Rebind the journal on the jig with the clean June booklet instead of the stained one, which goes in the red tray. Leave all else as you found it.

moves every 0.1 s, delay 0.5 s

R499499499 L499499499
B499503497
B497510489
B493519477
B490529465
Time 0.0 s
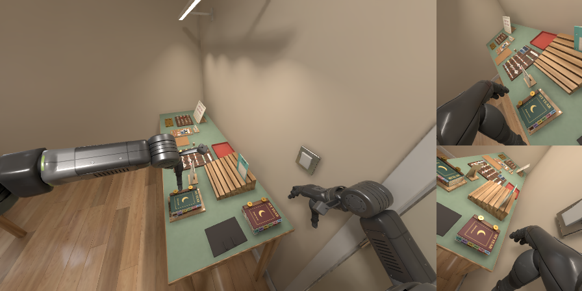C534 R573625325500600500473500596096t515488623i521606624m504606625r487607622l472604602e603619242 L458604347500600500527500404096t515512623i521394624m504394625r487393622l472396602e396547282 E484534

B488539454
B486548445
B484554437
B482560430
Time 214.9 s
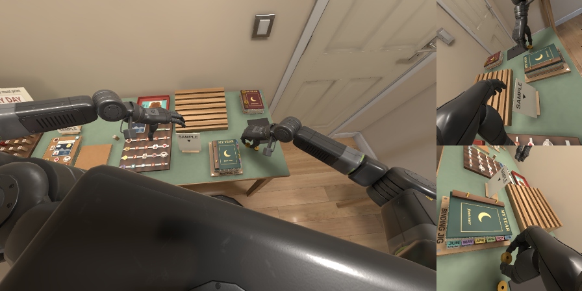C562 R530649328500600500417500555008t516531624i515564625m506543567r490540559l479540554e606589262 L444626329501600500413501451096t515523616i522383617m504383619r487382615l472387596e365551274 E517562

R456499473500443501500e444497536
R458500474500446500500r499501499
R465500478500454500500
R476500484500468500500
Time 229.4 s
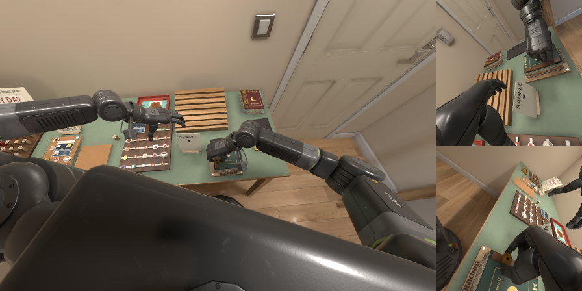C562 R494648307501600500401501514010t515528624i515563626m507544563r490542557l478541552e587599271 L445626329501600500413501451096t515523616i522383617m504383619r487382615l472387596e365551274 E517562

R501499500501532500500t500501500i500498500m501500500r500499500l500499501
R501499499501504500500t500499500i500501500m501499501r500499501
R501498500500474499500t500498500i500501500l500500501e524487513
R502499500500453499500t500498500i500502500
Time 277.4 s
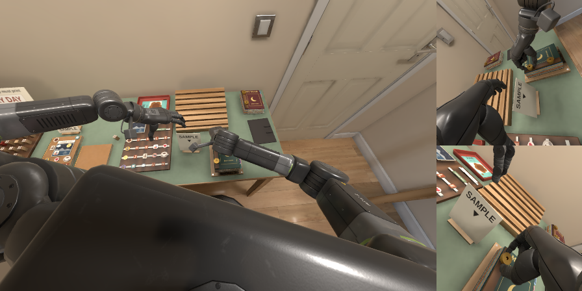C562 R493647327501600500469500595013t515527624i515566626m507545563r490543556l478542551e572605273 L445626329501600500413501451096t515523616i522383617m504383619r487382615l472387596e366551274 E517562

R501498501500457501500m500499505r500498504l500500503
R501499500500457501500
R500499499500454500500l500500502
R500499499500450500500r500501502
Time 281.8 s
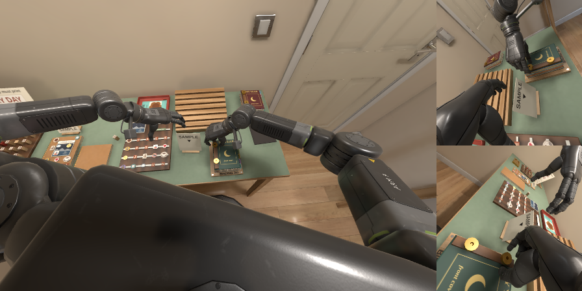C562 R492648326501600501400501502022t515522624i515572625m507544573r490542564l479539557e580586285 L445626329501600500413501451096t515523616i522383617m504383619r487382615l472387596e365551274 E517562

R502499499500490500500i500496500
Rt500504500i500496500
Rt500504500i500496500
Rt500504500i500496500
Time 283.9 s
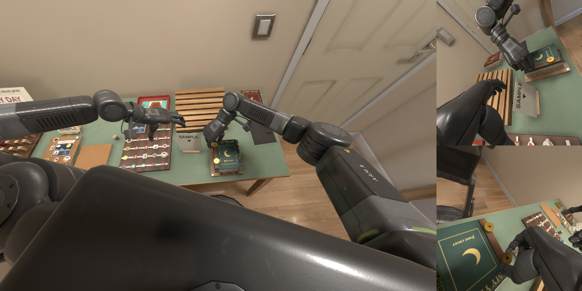C562 R493648326501600501418502443009t515530624i516564625m507544566r490541558l479540553e567584290 L445626329501600500413501451096t515523616i522383617m504383619r487382615l472387596e366551274 E517562

R501500499500543500500
R501500500501547500500t503510498r500501500l500501500
R500499500501552500500
R500499500500558500500
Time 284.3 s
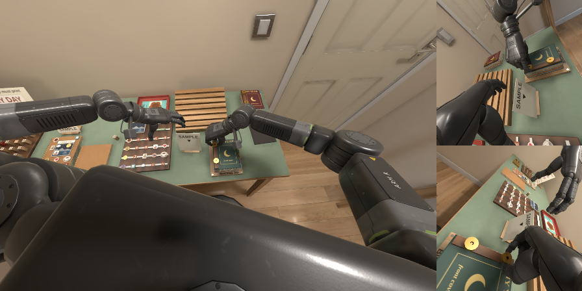C562 R492648326501600501401501516009t514531624i516564625m507545563r490542556l478541551e581586284 L445626329501600500413501451096t515523616i522383617m504383619r487382615l472387596e365551274 E517562

R501500500500559500500
R501499500501549500500t501506499i500495499
R501499500501526499500t500501500i500499500
R501499500500498499500t500499500i500501500
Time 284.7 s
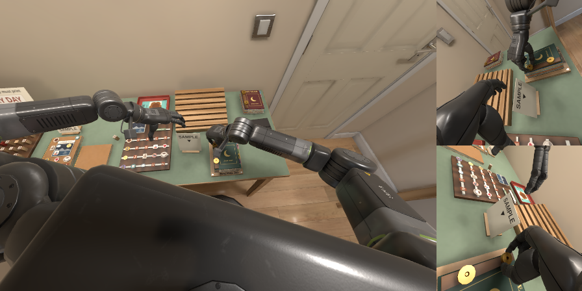C562 R492648326500600500423500564009t514530624i516564625m507545563r490542556l478541551e582596277 L445626329501600500413501451096t515523616i522383617m504383619r487382615l472387596e365551274 E517562

R501499500499469498500t501499500i501501500e526485509
R502499499499450499500t501498500i501502500
R502499500499442499500t500497500i500503500
R501499499499443500500t500494500i499506500m500499504r500499502l500499501e532463520
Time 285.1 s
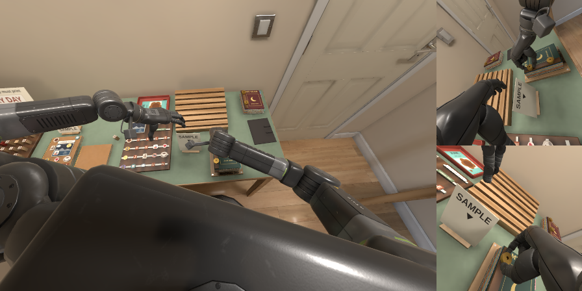C562 R492648327499600501499499600009t515530624i516564625m507545563r490543556l478542551e566610270 L445626329501600500413501451096t515523616i522383617m504383619r487382615l472387596e366551274 E517562

R501499500499450500500m500498507r500500504l501498505
R501499500499455501500m500498507r500499504l500499503
R501499500499457501500m499500506r500497504l501499505
R501498501500458501500t500499500m499501505r500498504l501499504e492477518
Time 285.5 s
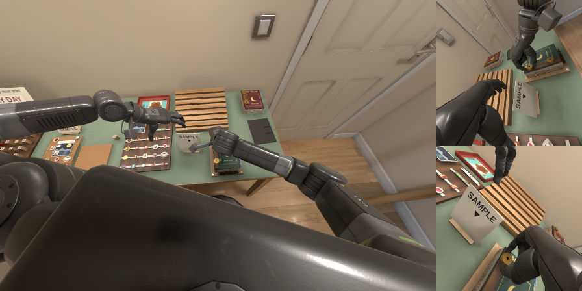C562 R492647327501600501467500595012t515528624i516566626m507545563r490543556l478542551e574605272 L445626329501600500413501451096t515523616i522383617m504383619r487382615l472387596e366551274 E517562

R501498501500458500500r500499505
R501499500500455500500m500500502l500500502
R500499499499451500500
R500499499499448500500l500500501
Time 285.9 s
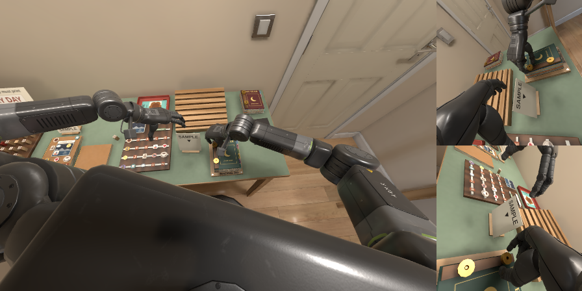C562 R492648326502600500412501548020t515523624i515572626m507543569r490542560l478540555e583591280 L445626329501600500413501451096t515523616i522383617m504383619r487382615l472387596e365551274 E517562

R499499499500444500500t500501500i499498500
R500499499500456501500t500505500i499494500
R500499499500478500500
Rt500505500i500493500
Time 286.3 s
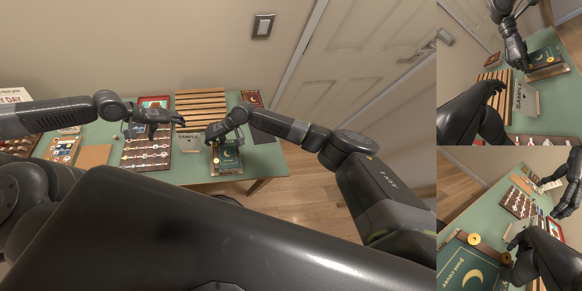C562 R492647327501600501401502489021t515522624i516572626m506544574r490540565l479539559e577585287 L445626329501600500413501451096t515523616i522383617m504383619r487382615l472387596e365551274 E517562

Rt500504500i500495500
Rt500502500i500497499
Rt501504499i501493498l501500499
Rt501508498i502489497m500500497r500500497l501500498
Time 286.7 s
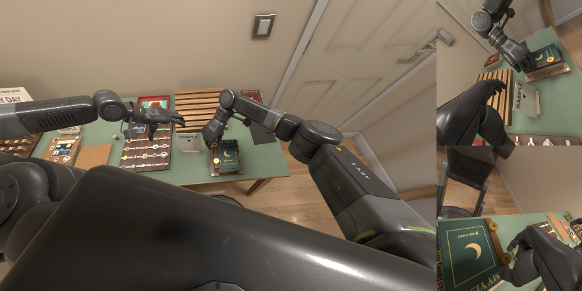C562 R492647326500600500433500426019t515523624i515570626m506543574r490540566l478539560e557582292 L445626329501600500413501451096t515523616i522383617m504383619r487382615l472387596e366551274 E517562

R501500499500514500500t501511497i502487497l501500497e516501498
R502500499500537501500m500500497r500500497
R503500499500551501500t501511497m500500497r500500497l501500497
R502500499500553501500m500500497r500500497e549507484
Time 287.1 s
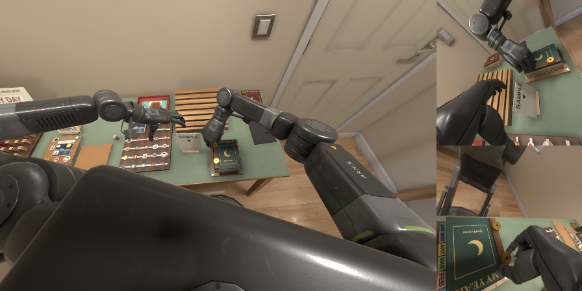C562 R492647327500600501436501423011t515528625i515565626m506543574r490540566l478539560e555582293 L445626329501600500413501451096t515523616i522383617m504383619r487382615l472387596e366551274 E517562

R501500499500549501500t502509498i502490497m500500497r500500497l500500498
R501500499500546501500t502508498i501491497m500500497r500501497l500500498e530502488
R501500498500543501500t502507498i501492497m500500497l500500498e521515483
R501500498500542500500t502506499i500492498m500500497r500501498l500501498e513522481
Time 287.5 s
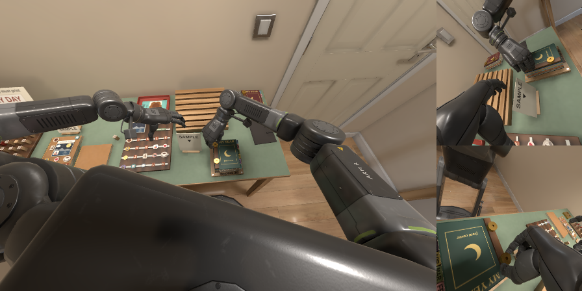C562 R493648326501600501421501439009t515529624i516563626m506543571r490540563l479539557e563583291 L445626329501600500413501451096t515523616i522383617m504383619r487382615l472387596e366551274 E517562

R501500498500543500500t502509498i501490497r500501498
R501500499500544500500t503510498i502488497m500501498
R501500499501548500500r499501499l500501499
R500500500501554500500r499501499
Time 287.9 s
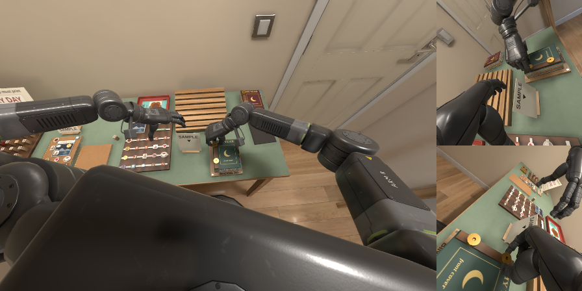C562 R492648327501600500400501505009t514529624i516563626m506544567r490540559l479539554e579585286 L445626329501600500413501451096t515523616i522383617m504383619r487382615l472387596e365551274 E517562

R500500500501559500500i501489497m500501499l500501499
R500499499500559500500t502508498i501491497r500501499
R500499499500543500500t501504499i501496499
R500499499t500500499i501500500m500499501r500500501
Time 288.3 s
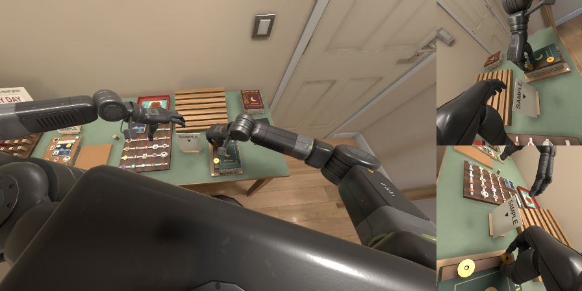C562 R492648326500600499421501561009t514530624i515563625m506544564r490541557l479540552e583594278 L445626329501600500413501451096t515523616i522383617m504383619r487382615l472387596e365551274 E517562

R501499499501488499500t500499500i500501500r500499501l500499501e510493505
R501498499500461499500t501498500i500502500
R502498500500447499500i500502500
R501499500500442500500t501496500i500503500e537466516
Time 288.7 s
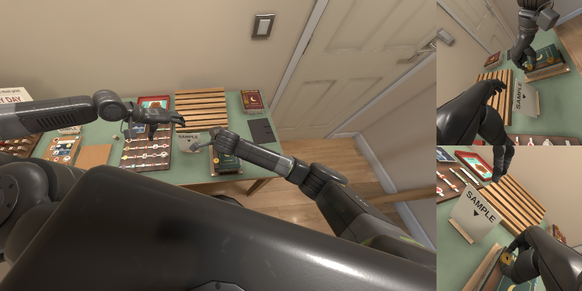C562 R492648327499600499488500599010t515529624i515563625m506545563r490542556l478541551e569608271 L445626329501600500413501451096t515523616i522383617m504383619r487382615l472387596e365551274 E517562

R501499500500446501500t501494500i500507499m500499504r500499502l500500502
R501498500500452501500t500495500m500499507r500499506l501499503
R501499500500455501500i500504500m500499507
R501499501500457501500m500500506l501498503
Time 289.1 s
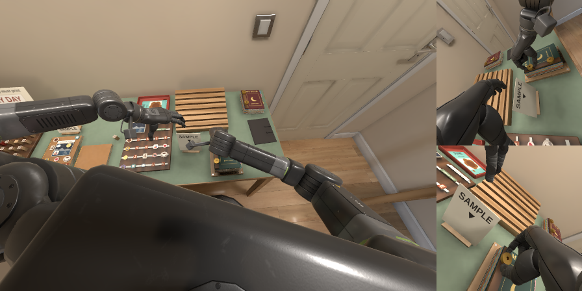C562 R492648326500600500489500599012t514528624i516565626m506544564r490542557l478541551e571607272 L445626329501600500413501451096t515523616i522383617m504383619r487382615l472387596e366551274 E517562

R501498501500458501500i499499500r500500502l501498503
R501498500500457500500r500500502
R500498499500454500500m500501501r500500502l501500502
R500498499499451501500r500500502
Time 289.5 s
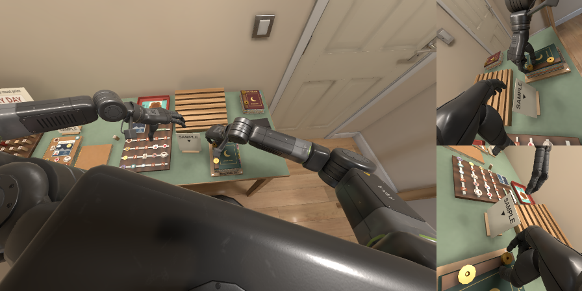C562 R492648326501600500423501564019t515523624i516570625m506543566r490541558l478540553e582593279 L445626329501600500413501451096t515523616i522383617m504383619r487382615l472387596e365551274 E517562

R500499500499447501500l500501501
R500499499500447500500t500502500i500499500r500500501l500501502
R500499499501462500500t500507500i500493500
R501500499500483500500t500501500i500499500l500500501
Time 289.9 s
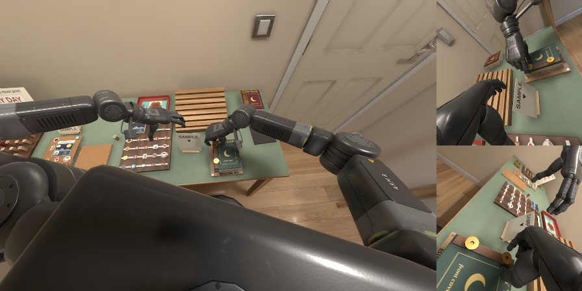C562 R492648326501600500400501500021t515521624i515572625m507543573r490540564l479538557e579586285 L445626329501600500413501451096t515523616i522383617m504383619r487382615l472387596e366551274 E517562

Rt501506499i501494499m500500499r500500499l500500499
Rt500502500i500497500m500500501r500500501l500500499
Rt500503500r500500501l500501500
Rt500502501i500498501r500500501l500500501
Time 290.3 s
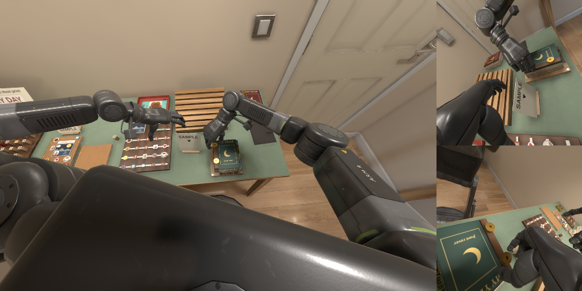C562 R492648326500600500425500433021t515522624i515572625m507544574r490540566l479539559e560583291 L445626329501600500413501451096t515523616i522383617m504383619r487382615l472387596e366551274 E517562

Rt500503500i500497500
R500499499t500501500r500500499
Rt500506498i501493498m500500498r500500498l500500498
Rt501510497i502489497m500500497r500500497l501500497
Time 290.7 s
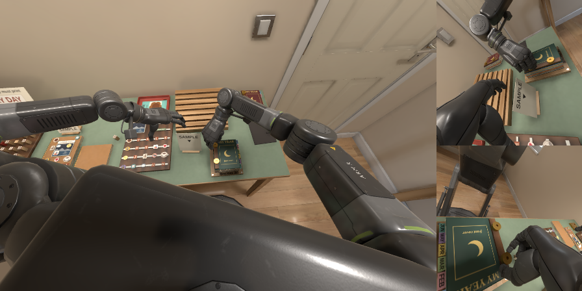C562 R493648326500600499436499423013t515527624i515566625m507544573r490540566l479539559e555582292 L445626329501600500413501451096t515523616i522383617m504383619r487382615l472387596e366551274 E517562

Rt501511497m500500497r500500497
Ri501489497m500500497r500500497l501501497
Rm500500497r500500497
Ri501490497m500500497r500500497l501500498
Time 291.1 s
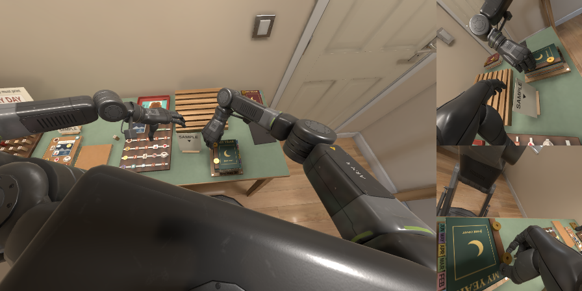C562 R492648326500600499436500423011t515528624i515565626m507544575r490540566l478539560e555582292 L445626329501600500413501451096t515523616i522383617m504383619r487382615l472387596e366551274 E517562

Rm500500497r500500497l500500498
R501499499501503500500
R501499499501521500500m500500497r500501497l500500498
R501499499500542500500e546509490
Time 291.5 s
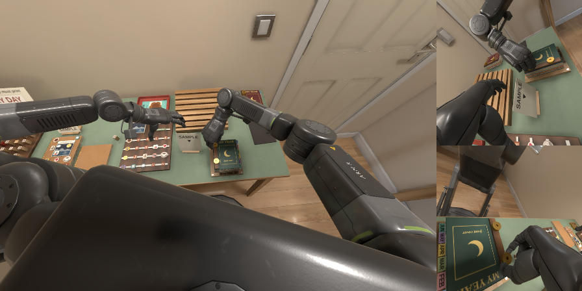C562 R492648326500600500436500423009t516530624i516563625m507544571r490540563l479539557e555582292 L445626329501600500413501451096t515523616i522383617m504383619r487382615l472387596e366551274 E517562

R502499499500552501500m500500497r500501498l500501498
R502499499500551501500
R501499499500547500500m500501498r499501499
R500499500500544500500
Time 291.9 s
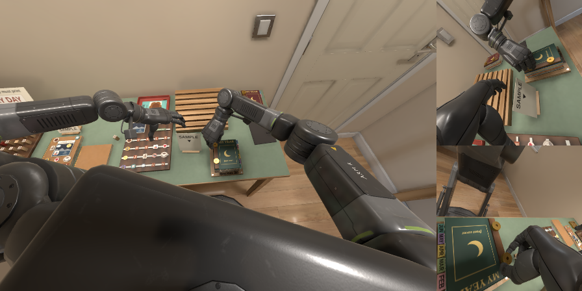C562 R492648326500600500433500426009t515530624i515563625m507544567r490540559l479540554e556583292 L445626329501600500413501451096t515523616i522383617m504383619r487382615l472387596e366551274 E517562

R500499499500541500500r500501499l500501499e519505488
R501499499500540501500
R501499499500541501500
R501499499500542500500
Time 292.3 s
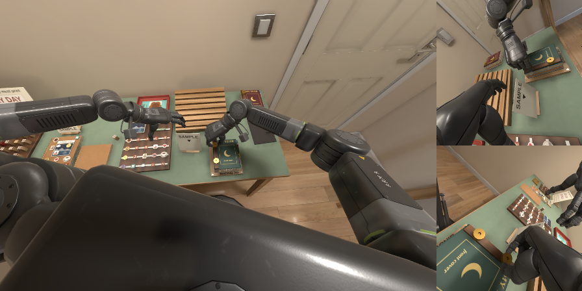C562 R492648326500600500401500487009t515530624i515563625m507544564r490541557l478541552e574586287 L445626329501600500413501451096t515523616i522383617m504383619r487382615l472387596e365551274 E517562

R500499499500548499500
R500499500501554499500
R500499500501558500500
R501499499501558500500t501509498i501491498r499501500
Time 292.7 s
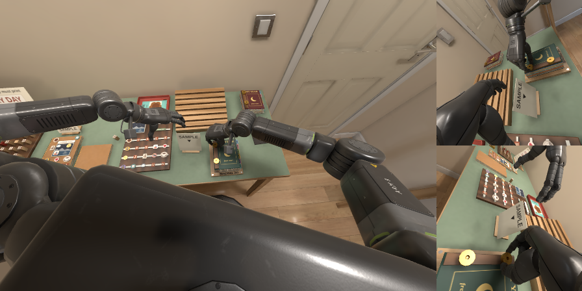C562 R492648326500600499410500545009t515530624i515563625m507545563r490542556l478542551e583588282 L445626329501600500413501451096t515523616i522383617m504383619r487382615l472387596e366551274 E517562

R501498499500541499500t501504499i501496499r500501500
R501498499500516499500t500499500i500501500r500499500
R501498500500485499500r500499500e513491506
R501498500500459499500t500498500i500501500
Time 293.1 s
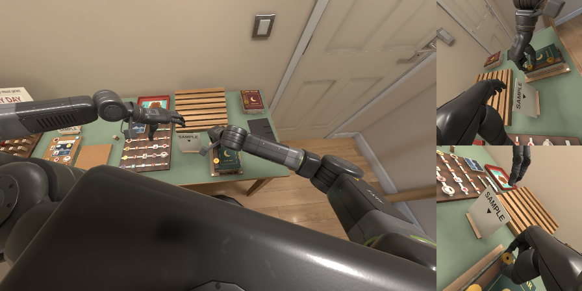C562 R492648326500600499451501587009t515530624i515563625m507545563r490542556l478542551e578600275 L445626329501600500413501451096t515523616i522383617m504383619r487382615l472387596e365551274 E517562

R502499500500445499500t500498500i500502500
R502500499499442500500t500495500i500505500m500500501e537465516
R501499499499446501500t500494500i500505500m500499505r500498503l500499501
R500498500499452501500i500504500m500500506r500499506l501498505
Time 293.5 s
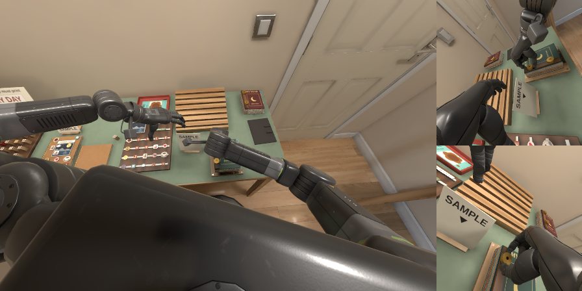C562 R492648326500600500503500600011t515529624i515565625m507545563r490542556l478542551e566609271 L445626329501600500413501451096t515523616i522383617m504383619r487382615l472387596e366551274 E517562

R501499500500456501500m499500506r500499505l500499504
R501499500500458501500m499500505l501499506
R501499500500459501500m500499505r500500502
R501499500499459500500r500500502l501499504
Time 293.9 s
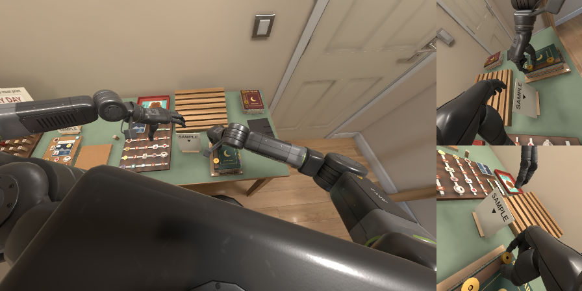C562 R492648326501600500441501581015t515526624i515568625m507545563r490542556l478542551e579598276 L445626329501600500413501452096t515523616i522383617m504383619r487382615l472387596e365551274 E517562

R500498500500455500500r500500502l500500502
R500498500500450501500r500500502
R500499499500447501500r500500502
R500499499500446500500t501501501i500497500r500500502
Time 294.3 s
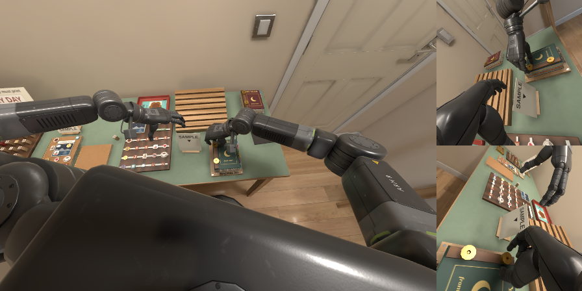C562 R492648326501600500402501522021t515522624i515572626m506544571r490540562l479540557e583586284 L445626329501600500413501451096t515523616i522383617m504383619r487382615l472387596e366551274 E517562

R500499499500462500500t501507501i500495500
R500500499500483500500t501505500i500495500
Rt500506500i500495500
Rt500502499i500498499
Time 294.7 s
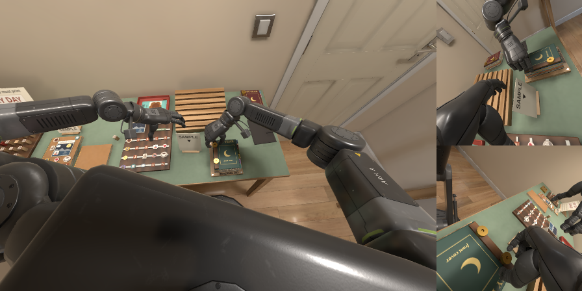C562 R492648327500600500410500457021t515522624i515572626m507544574r490540565l479539559e571584289 L445626329501600500413501451096t515523616i522383617m504383619r487382615l472387596e365551274 E517562

Rt500506499i500495499m500500499r500500499l500500499
Rt501510498i501491498m500500497r500500497l500500497
R500499499500503500500t500512497i501489497l501500497
R501499500500521499500m500500497r500500497e523503496
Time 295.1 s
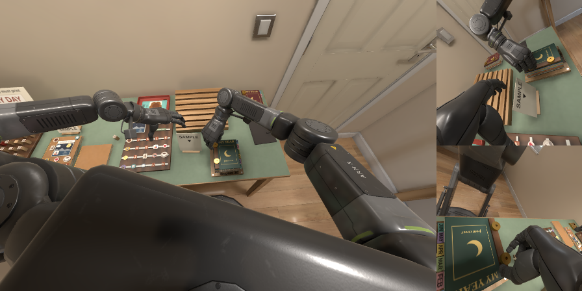C562 R492648326500600500437499423014t516527625i515567626m507544574r490540566l479539559e556582293 L445626329501600500413501451096t515523616i522383617m504383619r487382615l472387596e366551274 E517562

R501499500501542499500i501490497m500500497r500500497l501501498
R502498499501552500500t501511497m500500497l500500498e553507487
R502498499501552501500m500500497r500500497l500500498
R501499500500548501500m500500497r500500497l500500498
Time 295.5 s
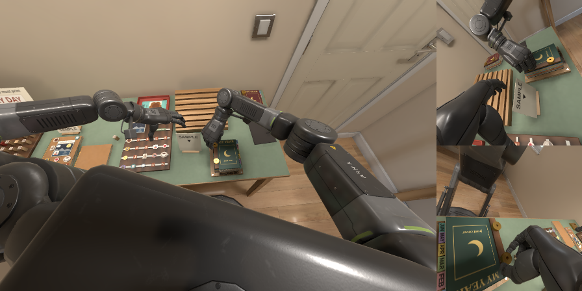C562 R492648326500600500436500423009t515530624i515564625m507544572r490540564l478539558e555582293 L445626329501600500413501451096t515523616i522383617m504383619r487382615l472387596e366551274 E517562

R500499499500544501500e526506487
R500499499500542501500m500500497r500501498l500501498e518516483
R500499499500542500500
R501499499500543500500e502524483
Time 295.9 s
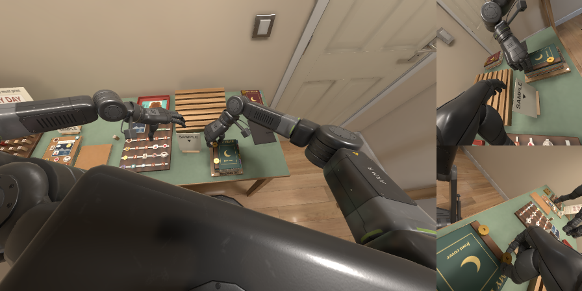C562 R493648326501600500405501470009t515530624i515564625m507544569r490540561l479540555e570584289 L445626329501600500413501451096t515523616i522383617m504383619r487382615l472387596e366551274 E517562

R501499499501544500500m500501498r499501499l500501499
R501499500501550500500
R500499500501555500500
R500499500500559500500r500501499
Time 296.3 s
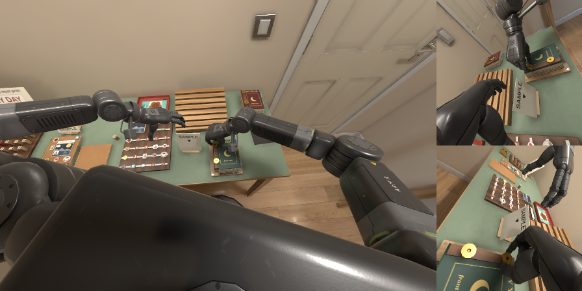C562 R492648326501600500405501532009t515530624i515564625m507544565r490540558l479541553e582587283 L445626329501600500413501451096t515523616i522383617m504383619r487382615l472387596e366551274 E517562

R501498500500556500500t501508498i501492498e452525491
R501498500500536499500t500503499i500497499
R501498500500510499500t500499500i500501500r500499501
R501498500500479499500i500501500
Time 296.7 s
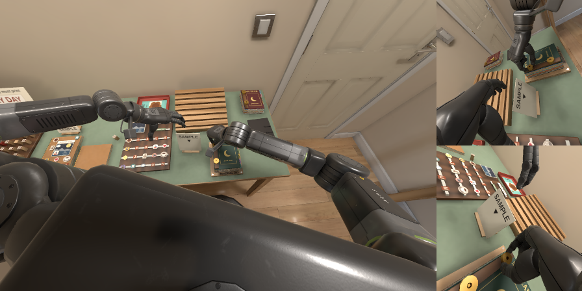C562 R492648326500600500445500584009t515530624i515564625m507545563r490541557l478542552e580598276 L445626329501600500413501451096t515523616i522383617m504383619r487382615l472387596e365551274 E517562

R502498500500456499500t501498500i500502500e536479510
R502499499500444499500t500498500i500502500
R502499499499443500500t500494500i500505500m500499502r500500501l500499501
R501500499499447500500i500505500m500499506r500500503l500500503
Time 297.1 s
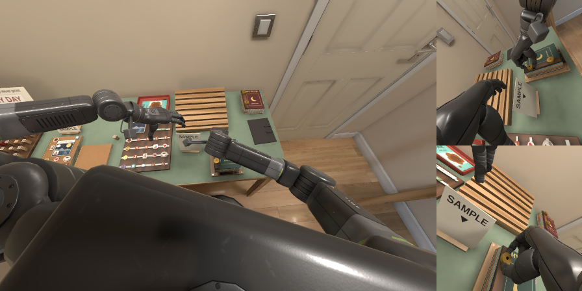C562 R492648327500600500505500600010t514529624i515564625m507545563r490542556l478542551e566609271 L445626329501600500413501451096t515523616i522383617m504383619r487382615l472387596e366551274 E517562

R501499500500453501500m499498507r500499504l500499504
R501499500500457501500t501498500m499499507
R501499501499458500500m499500505r500501504l501498504
R501499500499458500500m500500502r500500504
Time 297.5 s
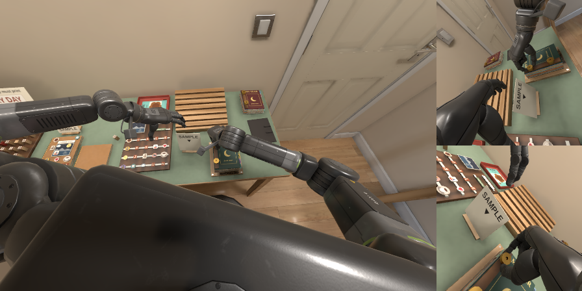C562 R492647327501600500455500589013t515527624i515567625m507545563r490541557l478542551e576602274 L445626329501600500413501451096t515523616i522383617m504383619r487382615l472387596e366551274 E517562

R501499500499456500500m500500502r500501503l501499503
R500499499500452501500m500501502r500500502
R500498499500449501500m500501502l500500501
R500499499500446500500l500500501
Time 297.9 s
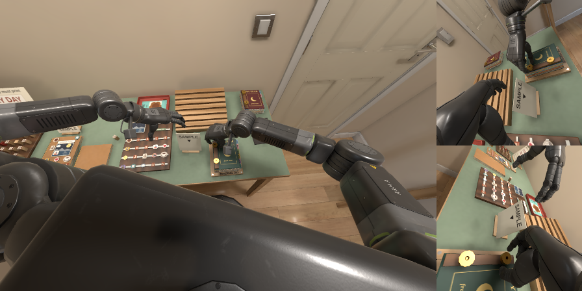C562 R492647326501600501406501533020t515522624i515572625m506543571r490540561l478540555e583589281 L445626329501600500413501451096t515523616i522383617m504383619r487382615l472387596e366551274 E517562

R500499499500451500500t500503500i500497500
R500500499500469500500t500504500i500491500
Rt500504500i500496500
Rt500504500i500495500
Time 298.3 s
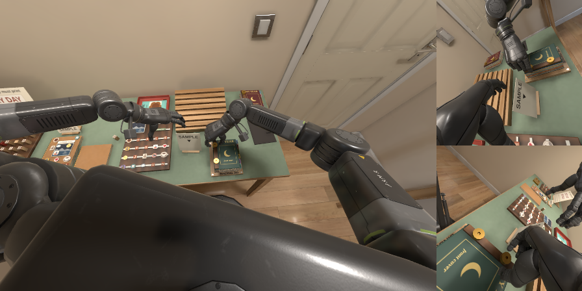C562 R492647326501600500405501469021t515522624i515572625m506543573r490541565l479539559e574585287 L445626329501600500413501451096t515523616i522383617m504383619r487382615l472387596e365551274 E517562

Rt500504500i500497500
hold
Rt499500500i500499500
Rt500503499i501495498m500500499l500500499
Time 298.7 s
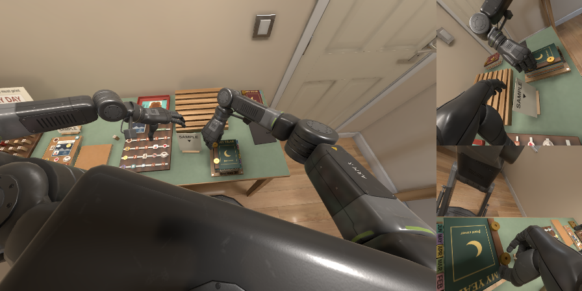C562 R493648326500600500436500423016t515525624i515567625m506544574r490541566l479539560e556582292 L445626329501600500413501451096t515523616i522383617m504383619r487382615l472387596e366551274 E517562

Rt500508498i501491497m500500497r500500497l501500497
Rt501510498i502489497
R501499499m500500497r500500497
Rm500500497r500500497l501500497
